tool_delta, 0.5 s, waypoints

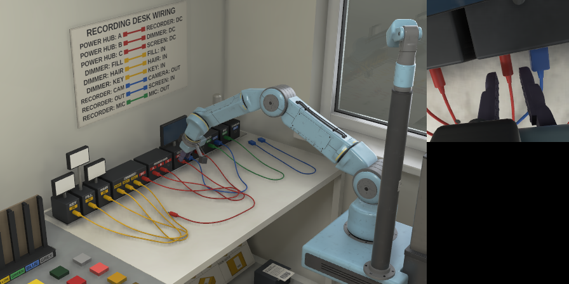R -110 1092 2261, -36 89 29, 63 0 77, 24. Base. Camera 1155, 0 41 91, 100 -1 0

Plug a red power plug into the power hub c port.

R398351424501499498500 B500500500
